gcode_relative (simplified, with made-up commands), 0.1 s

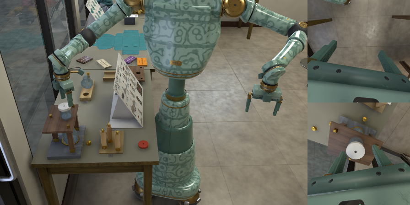R 446 -465 280, 0 0 -100, 63 77 0, 69. L 330 420 292, 0 0 -100, 0 100 0, 110. Base. Camera 1439 136 1051, -80 -15 -58, -20 98 3

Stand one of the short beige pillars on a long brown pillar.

T1 G91 G1 X-0.1 Y19.3 Z1.7 A-0.1 B-0.1 C3.8 S68.7
